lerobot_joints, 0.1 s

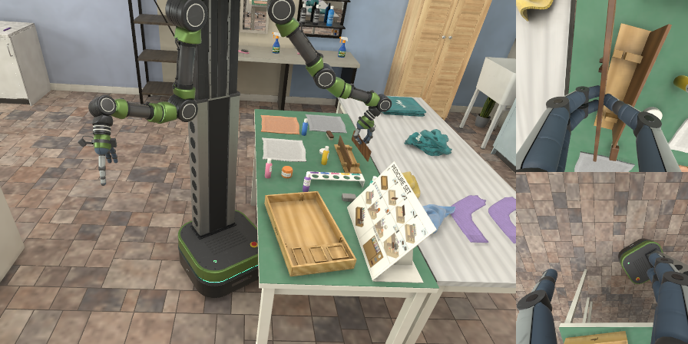R joints 80 0 111 31 -85 132, 208 -619 1076, 0 0 -100, -88 47 0, 126, tips 0 -75 146, 12 74 147, -12 74 147. L joints 58 34 42 4 -112 8, 356 647 948, 2 6 -100, -42 -90 -6, 0, tips 0 9 144, 12 -8 146, -12 -8 146. Torso joints 845. Base. Camera 1439 -828 1866, -67 49 -56, 56 83 7
{"right_j1.pos": 80.1, "right_j2.pos": 0.1, "right_j3.pos": 110.9, "right_j4.pos": 30.8, "right_j5.pos": -84.7, "right_j6.pos": 132.2, "right_grip.pos": 100, "right_thumb_x.pos": 0.0, "right_thumb_y.pos": -74.9, "right_thumb_z.pos": 145.6, "right_index_x.pos": 11.5, "right_index_y.pos": 73.6, "right_index_z.pos": 146.7, "right_middle_x.pos": -11.5, "right_middle_y.pos": 73.6, "right_middle_z.pos": 146.7, "left_j1.pos": 57.7, "left_j2.pos": 33.8, "left_j3.pos": 42.0, "left_j4.pos": 4.3, "left_j5.pos": -111.8, "left_j6.pos": 7.8, "left_grip.pos": 0, "left_thumb_x.pos": 0.0, "left_thumb_y.pos": 8.6, "left_thumb_z.pos": 143.7, "left_index_x.pos": 11.5, "left_index_y.pos": -8.0, "left_index_z.pos": 146.0, "left_middle_x.pos": -11.5, "left_middle_y.pos": -8.0, "left_middle_z.pos": 146.1, "t1.pos": 844.7, "forward.pos": 0.0, "left.pos": 0.0, "turn_left.pos": 0.0}

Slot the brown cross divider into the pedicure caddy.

{"right_j1.pos": 80.2, "right_j2.pos": 0.1, "right_j3.pos": 110.9, "right_j4.pos": 30.8, "right_j5.pos": -84.8, "right_j6.pos": 132.2, "right_grip.pos": 100, "right_thumb_x.pos": 0.0, "right_thumb_y.pos": -74.8, "right_thumb_z.pos": 145.6, "right_index_x.pos": 11.5, "right_index_y.pos": 73.6, "right_index_z.pos": 146.8, "right_middle_x.pos": -11.5, "right_middle_y.pos": 73.6, "right_middle_z.pos": 146.8, "left_j1.pos": 55.2, "left_j2.pos": 30.4, "left_j3.pos": 51.1, "left_j4.pos": 10.4, "left_j5.pos": -112.3, "left_j6.pos": 20.7, "left_grip.pos": 0, "left_thumb_x.pos": 0.0, "left_thumb_y.pos": -14.4, "left_thumb_z.pos": 130.7, "left_index_x.pos": 11.5, "left_index_y.pos": 14.0, "left_index_z.pos": 134.0, "left_middle_x.pos": -11.5, "left_middle_y.pos": 13.2, "left_middle_z.pos": 135.0, "t1.pos": 844.7, "forward.pos": 0.0, "left.pos": 0.0, "turn_left.pos": 0.0}
